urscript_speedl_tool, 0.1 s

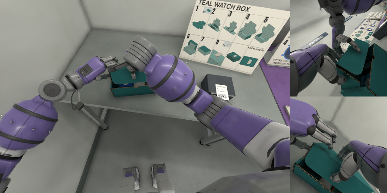R -58 399 365, -2 100 10, -24 -10 97, 58, tips 16 10 124, 21 82 125, 4 83 125, -12 83 121. L -143 388 356, 37 67 65, -65 68 -34, 54, tips 17 -13 125, 24 -82 125, 6 -82 125, -10 -40 66. Base. Head -6 60. Camera 1389, 0 87 50, 100 0 0

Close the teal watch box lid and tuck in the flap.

speedl(in_tool([-0.006, -0.009, 0.024, -0.17, 0.04, -0.01]), a=5) # right
rq_move(140) # right
set_thumb([0.000, 0.000, 0.000]) # right
set_index([0.000, 0.000, 0.000]) # right
set_middle([0.000, 0.000, 0.000]) # right
set_ring([0.000, 0.000, 0.000]) # right
speedl(in_tool([-0.004, 0.004, -0.009, 0.00, 0.00, 0.00]), a=5) # left
rq_move(109) # left
set_thumb([-0.016, 0.003, -0.001]) # left
set_index([0.000, 0.000, 0.000]) # left
set_middle([0.000, 0.000, 0.000]) # left
set_ring([0.000, 0.000, 0.000]) # left
set_base([0.000, 0.000, 0.00])
set_head([0.00, 0.00])
